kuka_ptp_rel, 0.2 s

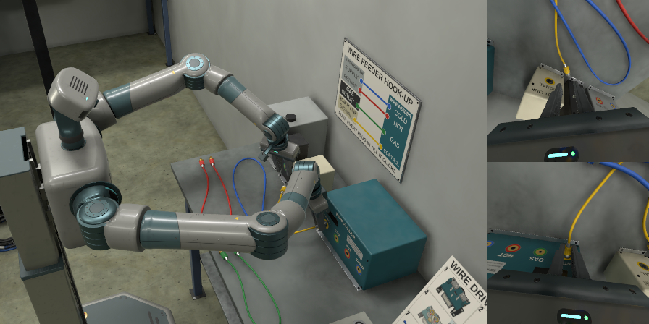R joints 93 32 -102 84 79 -70 55, 756 -203 67, 28 -1 -96, 0 100 -1, 17. L joints 104 7 -115 76 -90 76 -74, 738 49 113, 27 21 -94, -62 79 0, 29. Torso joints 667. Base. Camera 53 -1278 1364, 29 72 -63, 93 -37 0

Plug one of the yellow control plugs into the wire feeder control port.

R: PTP_REL {A1 0.13, A2 0.55, A3 -0.01, A4 1.46, A5 -0.35, A6 -0.24, A7 0.93}
R: GRIP(0.0)
L: PTP_REL {A1 0.05, A2 0.04, A3 0.01, A4 0.12, A5 -0.02, A6 0.00, A7 0.08}
